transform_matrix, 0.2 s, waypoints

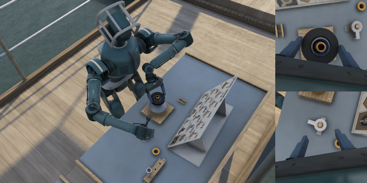R 518 -238 158, -30 40 -87, 81 59 -1, 70. L 385 -9 164, 49 -9 -87, -18 -98 0, 93. Base. Camera 1083 -711 1458, -50 39 -78, 67 74 -7
right matrix: -0.508 0.807 -0.301 0.518 0.702 0.590 0.399 -0.238 0.500 -0.008 -0.866 0.158; gripper: 0.070
left matrix: 0.853 -0.183 0.489 0.385 -0.161 -0.983 -0.087 -0.009 0.496 -0.005 -0.868 0.164; gripper: 0.093
base: 0.000 0.000 0.000

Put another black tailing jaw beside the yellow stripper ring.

right matrix: -0.507 0.808 -0.299 0.518 0.703 0.589 0.399 -0.238 0.498 -0.008 -0.867 0.158
left matrix: 0.853 -0.182 0.489 0.385 -0.160 -0.983 -0.087 -0.008 0.497 -0.004 -0.868 0.159; gripper: 0.083
